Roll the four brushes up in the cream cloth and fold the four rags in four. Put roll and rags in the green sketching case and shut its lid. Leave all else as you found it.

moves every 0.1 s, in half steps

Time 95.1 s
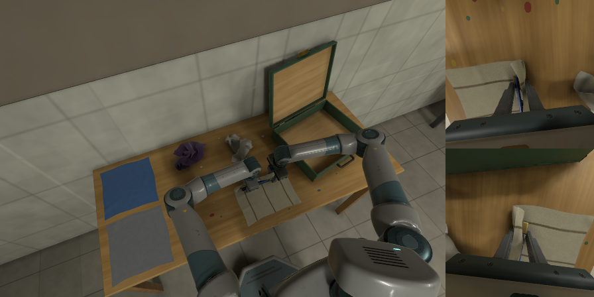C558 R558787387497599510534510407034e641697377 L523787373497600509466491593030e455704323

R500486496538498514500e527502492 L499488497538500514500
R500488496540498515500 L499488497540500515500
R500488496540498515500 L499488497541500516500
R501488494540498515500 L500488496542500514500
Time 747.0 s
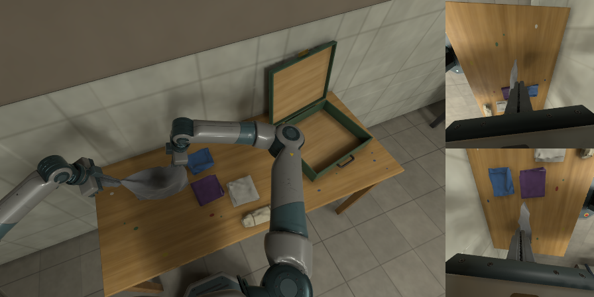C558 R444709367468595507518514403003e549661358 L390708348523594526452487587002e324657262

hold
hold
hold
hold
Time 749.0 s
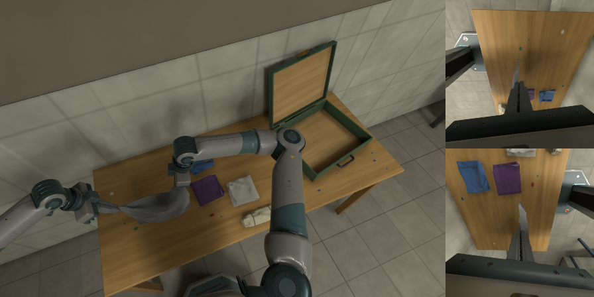C558 R448714342471596494519499402003e550665357 L393713321528595514451501587002e318659249

R516512420488498498500e498506499 L511512417489500496500
R516512420488498498500e498514499 L511512417487500495500
R515510424488498498500e496514500 L510512419486500497500
R514510433488500498500 L511510431489500496500
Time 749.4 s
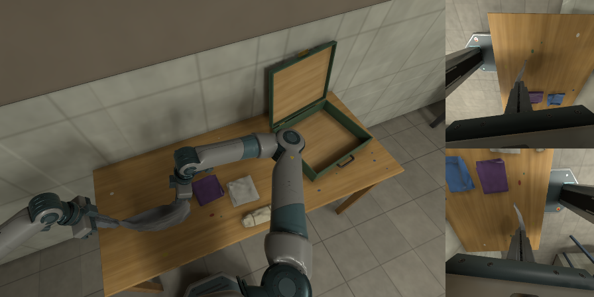C558 R451716329472595487519493402003e550666357 L395715308530595508451508587002e316659242

R512508445489500499500 L508508443490500497500
R509504464 L507504463
hold
hold
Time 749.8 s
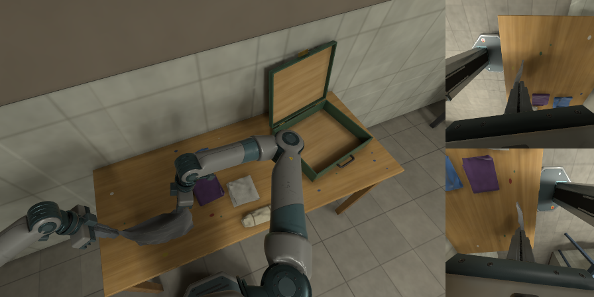C558 R452717322473595483519488403003e550668357 L396717301532595505451512586002e315660238

hold
hold
R501506503 L501504503
R501512507498498499500 L498510508
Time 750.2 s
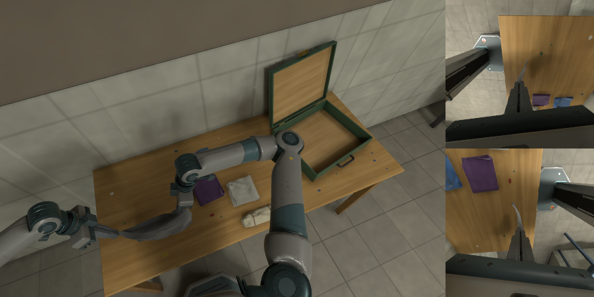C558 R452717322473595483519488403003e550668357 L396717301532595504451512586002e315660238

R497520514 L497518514497500501500
R494524519496500498500 L494524519496500500500
R494528524496500498500 L494528524
R494530524 L492530523496500498500
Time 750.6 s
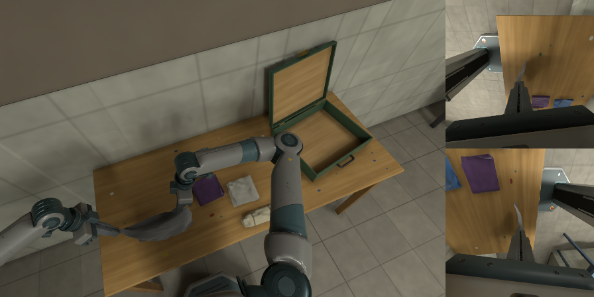C558 R451721325474595481520486403003e550670357 L395721304532595502451514586002e316662240

R493532526498500499500 L493532526
R491532529 L491532529498500499500
R488534534 L488534534
R488536539 L486536538
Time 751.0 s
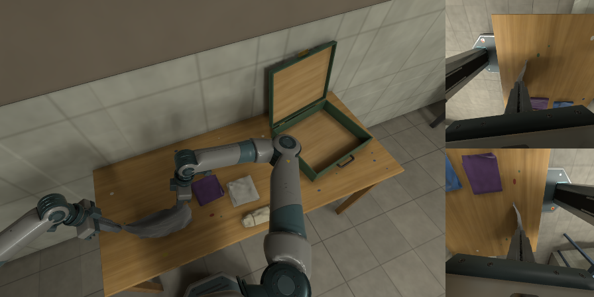C558 R449727330475595480520485403003e549674356 L393726309533594501452516586002e317665243

R487538541500502500500 L487536541
R486538542 L486536542500498500500
R488538543500502500500 L486538542
R487538545500502500500 L485538544499496502500
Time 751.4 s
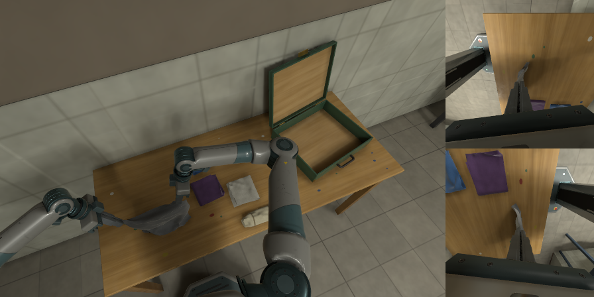C558 R446733337475595479519484403003e548677356 L390733316533594501451517586002e318669246

R487536545500502500500 L485538544
R485536544500502500500 L486538542
R486538542 L486538542
R486538542500504500500 L486536542502498501500
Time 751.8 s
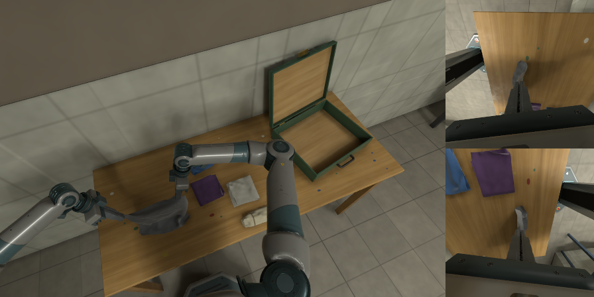C558 R444740344475594479518483403003e546681356 L388739323533594500450517585002e320672251

R486536542 L484536541
R486536542 L486536542
R487536541 L487536541502498501500e516514529
R488536539504500502500e479510500 L487536541
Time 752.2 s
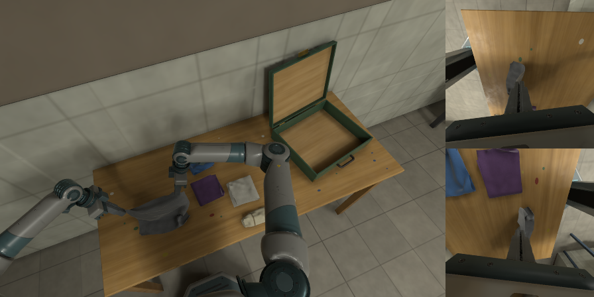C558 R441746352475594479517483403003e543684355 L385746331533595501449517585002e323675255

R488536539 L488536539
R488534539 L486534538504498502500
R488534539504502500500 L486534538
R488534539 L486534538
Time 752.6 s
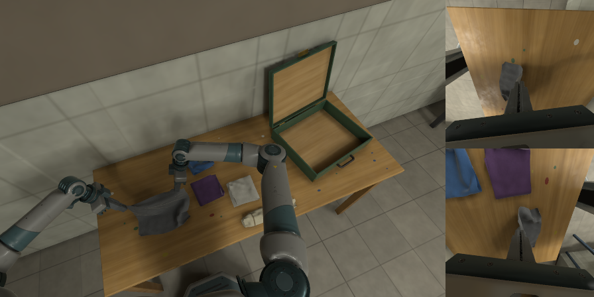C558 R438752358474595480517484403003e540686355 L382752337532595502449516584002e325677259

R488536539 L485534540504500502500
R488536539504500502500 L488534539504500502500
R491532534 L489530533
R492524527 L493524526
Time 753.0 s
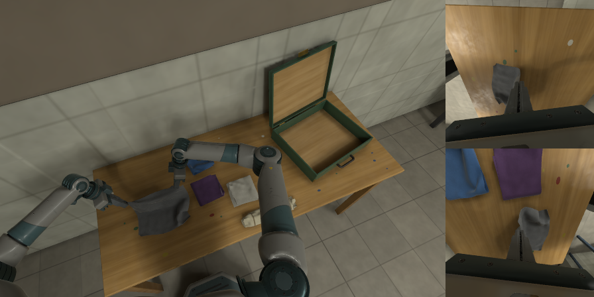C558 R436758365474595482517486402003e536688355 L380758344532595503449514585002e328681263

R496512516 L496514516
R498504508
hold
L501498498502500501500
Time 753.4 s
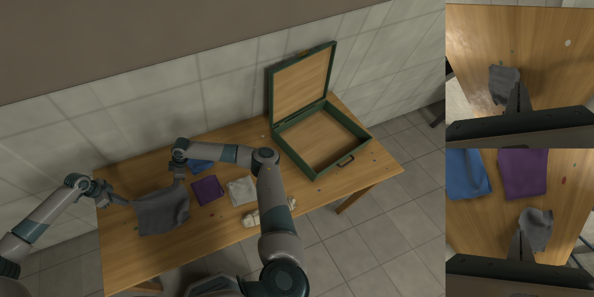C558 R435760367473595482517486402003e535689354 L379760346532595504449514585002e329682264

hold
L501498498
hold
hold
R501498498
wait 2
R503482490 L502482492
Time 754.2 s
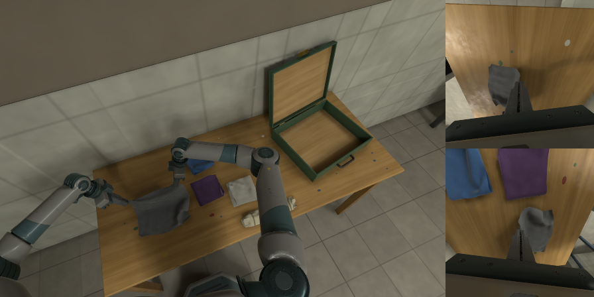C558 R435760367473595482517486402003e535689354 L379760346531595504449513585002e329682264

R505464482 L504464484
R510440474 L507440474
R512426466 L510424465e481464480
R516418459 L514416458e479458477
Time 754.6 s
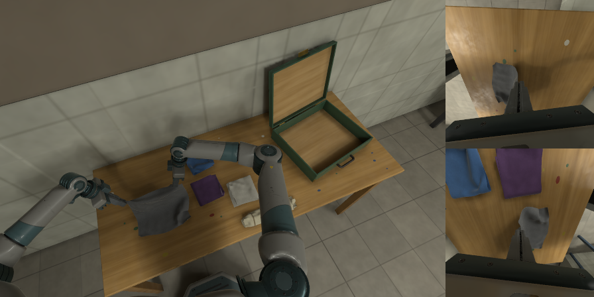C558 R436753364473595483516487402003e537686355 L380752343531595504448513585002e326678261

R516416454 L516416454e478456474
R520416452 L518418451
R520418452 L518418451
R520418452e517456507 L520418452
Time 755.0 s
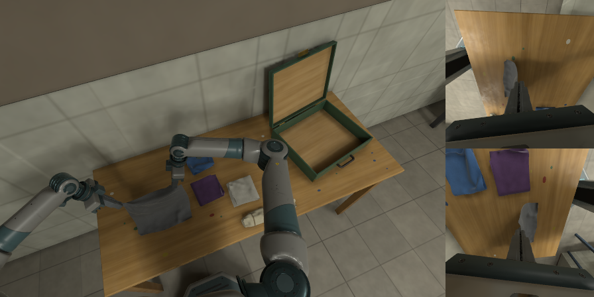C558 R439739356473595483516487402003e541680356 L382739335531595505448513585002e322671256

R520420452 L519420453
R518422455 L519422453
R517426457 L517424457
R516426459 L516426459
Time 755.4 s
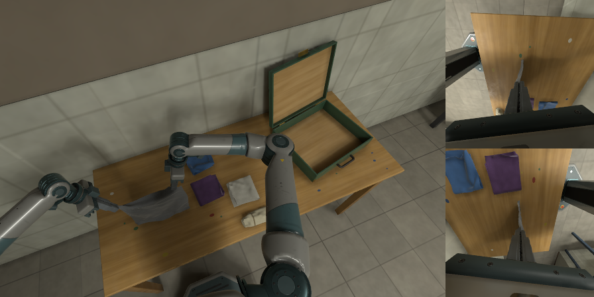C558 R441726349473595483516487402003e544672357 L385726328531595505448513585002e320665252

R515428460 L515428460
R515436465 L513438464
R512450470 L513448473
R508468482 L508468482
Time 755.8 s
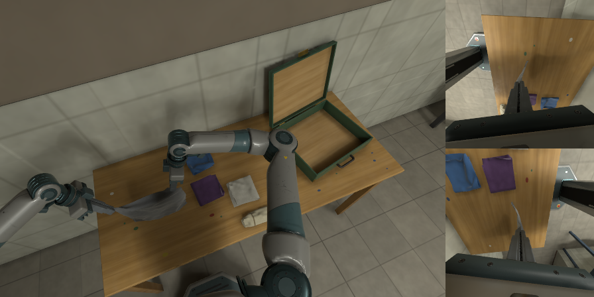C558 R443716343473595483516487402003e545667358 L387716322531595505448513585002e319661249

L506482489
hold
hold
hold
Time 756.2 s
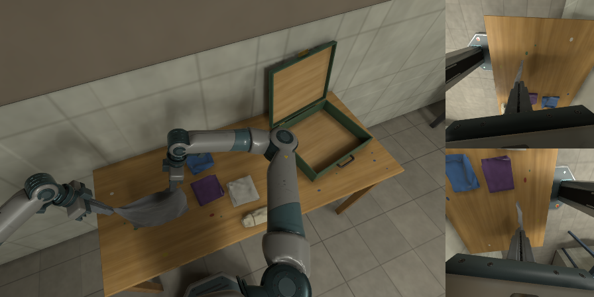C558 R444714343473595482517486402003e545666358 L387714321531595504449513585002e318660249

hold
hold
hold
hold
